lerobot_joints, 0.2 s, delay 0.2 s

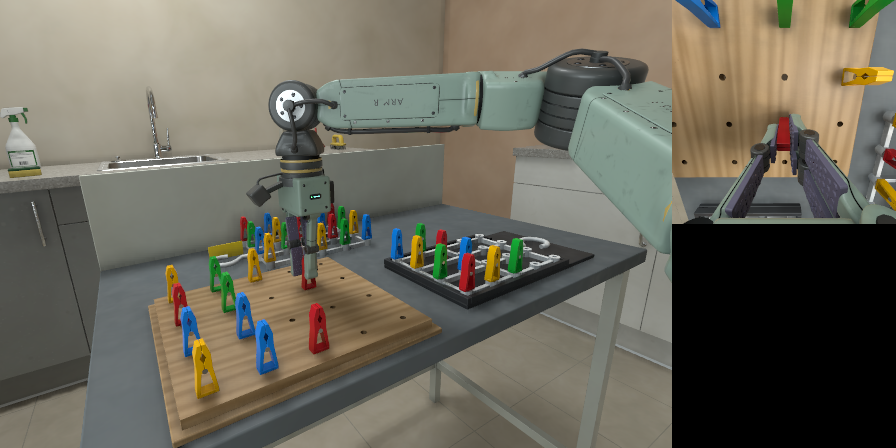R joints 26 107 -87 97 -72 90 -41, 695 212 60, 0 1 -100, 92 39 0, 12. Torso joints 545. Camera 146 228 281, 96 -11 -27, -13 -99 -4
{"j1.pos": 26.2, "j2.pos": 107.2, "j3.pos": -87.2, "j4.pos": 97.3, "j5.pos": -72.4, "j6.pos": 90.2, "j7.pos": -41.1, "grip.pos": 10, "t1.pos": 545.2}

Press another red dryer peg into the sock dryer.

{"j1.pos": 26.6, "j2.pos": 109.4, "j3.pos": -84.7, "j4.pos": 95.6, "j5.pos": -70.0, "j6.pos": 92.8, "j7.pos": -42.3, "grip.pos": 5, "t1.pos": 545.3}
